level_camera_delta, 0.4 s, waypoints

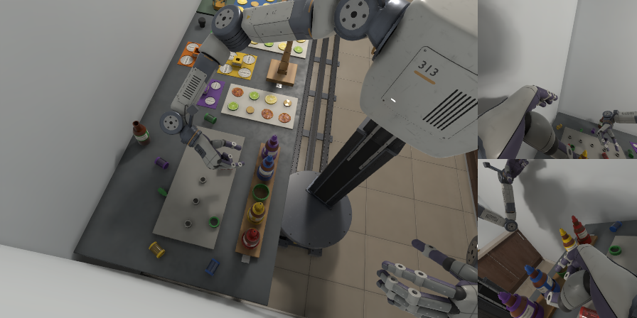R 37 731 383, 90 40 16, 17 1 -99, 24, tips 16 20 124, 15 74 125, 6 43 73, -10 40 66, -22 39 57. L 296 446 52, -57 52 63, 82 41 40, 96, tips 15 11 123, 21 -104 125, 4 -104 125, -13 -105 122, -28 -103 103. Base. Camera 860, 4 89 45, 100 -5 0

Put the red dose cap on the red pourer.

R451555511493511545501t500500500i501500500m500500501r500500500l501500502 L500500500500500499500t500500500i500500500m500500500l500500500 B500500500
